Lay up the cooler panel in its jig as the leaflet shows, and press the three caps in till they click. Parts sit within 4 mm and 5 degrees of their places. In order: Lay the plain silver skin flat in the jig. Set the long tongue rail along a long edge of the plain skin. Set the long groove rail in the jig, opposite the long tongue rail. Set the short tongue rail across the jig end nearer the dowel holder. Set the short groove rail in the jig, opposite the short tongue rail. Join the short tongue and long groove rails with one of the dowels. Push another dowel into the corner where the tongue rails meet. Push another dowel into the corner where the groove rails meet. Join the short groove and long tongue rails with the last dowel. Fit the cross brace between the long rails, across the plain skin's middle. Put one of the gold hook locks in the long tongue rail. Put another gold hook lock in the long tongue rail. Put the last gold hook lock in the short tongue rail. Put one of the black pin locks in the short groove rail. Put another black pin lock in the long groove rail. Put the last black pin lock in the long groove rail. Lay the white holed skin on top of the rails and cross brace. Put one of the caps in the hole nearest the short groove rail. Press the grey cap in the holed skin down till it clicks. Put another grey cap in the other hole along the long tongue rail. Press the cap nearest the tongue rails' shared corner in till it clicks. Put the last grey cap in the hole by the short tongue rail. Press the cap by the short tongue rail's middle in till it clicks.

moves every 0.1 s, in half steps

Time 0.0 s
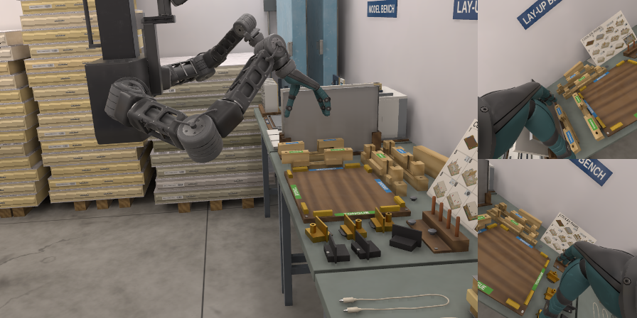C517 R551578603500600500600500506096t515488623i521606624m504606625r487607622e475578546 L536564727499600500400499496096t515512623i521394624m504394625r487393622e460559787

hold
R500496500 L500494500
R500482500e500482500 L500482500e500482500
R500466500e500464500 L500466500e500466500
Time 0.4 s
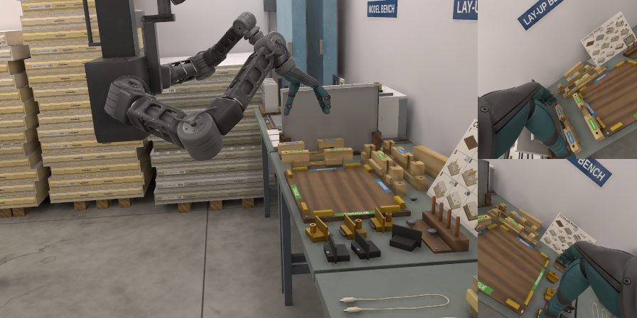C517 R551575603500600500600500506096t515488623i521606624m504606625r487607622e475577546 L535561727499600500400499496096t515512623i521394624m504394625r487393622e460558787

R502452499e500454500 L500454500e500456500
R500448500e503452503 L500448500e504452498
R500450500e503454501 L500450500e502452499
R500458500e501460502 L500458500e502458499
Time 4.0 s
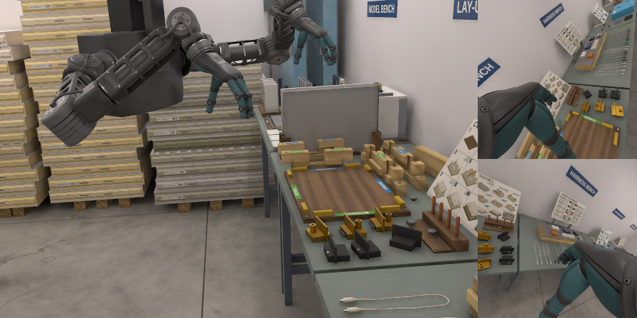C517 R495557524500600500581500442096t515488623i521606624m504606625r487607622e400557526 L561543630500600501419499559096t515512623i521394624m504394625r487393622e539538725

L503500503
L510500507501502502500
L517502514502506504500e500512504
Re503504501 L525504522503506503500e499520507
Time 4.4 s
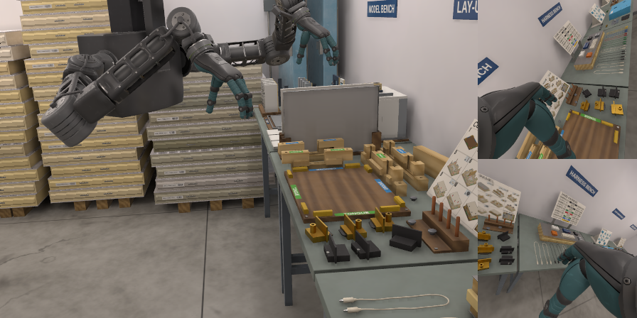C517 R495557524500600500581500442096t515488623i521606624m504606625r487607622e400558526 L563543633498600501421498561096t515512623i521394624m504394625r487393622e539539725

Re503500501 L532506532503508503500e496524511
L539508540502510505500e495526513
L545512548503512507500e494530516
L552516558504514505500e491530524
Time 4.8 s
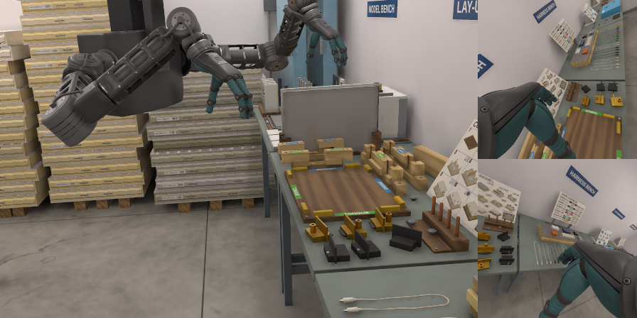C517 R495557524500600500581500442096t515488623i521606624m504606625r487607622e400558526 L572545642494600504426493567096t515512623i521394624m504394625r487393622e538545728

L557520569504516505500e489534525
L560524581503518507500e486534528
L562530591502520505500e483534531
L561534604502520504500e481534532
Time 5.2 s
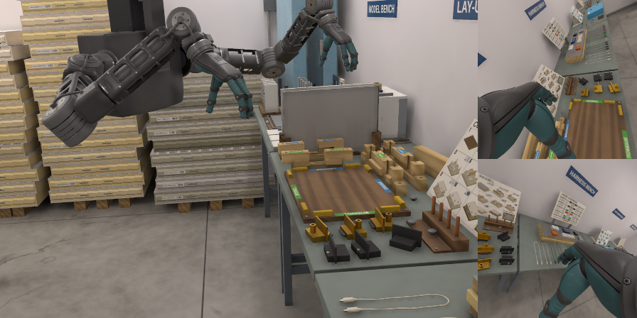C517 R495557524500600500581500442096t515488623i521606624m504606625r487607622e400558526 L585551660491599507437489577096t515512623i521394624m504394625r487393622e535553735

L559538614502520504500e477534536
L554542623501522502500e475532537
L549544631499522498500e474526540
L543544638500522496500e472522541
